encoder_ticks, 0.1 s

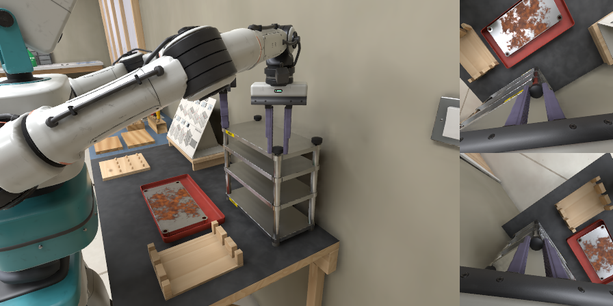R joints 113 14 -110 53 116 -93 167, 587 -135 315, 0 0 -100, -76 65 0, 28. L joints 104 22 -90 60 99 -101 -164, 578 166 312, 1 -1 -100, 39 92 0, 27. Torso joints 384. Base. Camera 193 -678 582, 39 84 -38, 89 -44 -5
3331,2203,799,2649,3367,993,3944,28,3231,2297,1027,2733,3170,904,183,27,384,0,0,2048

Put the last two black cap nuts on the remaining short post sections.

3331,2201,798,2647,3367,991,3944,39,3230,2293,1027,2726,3171,897,181,39,384,0,0,2048
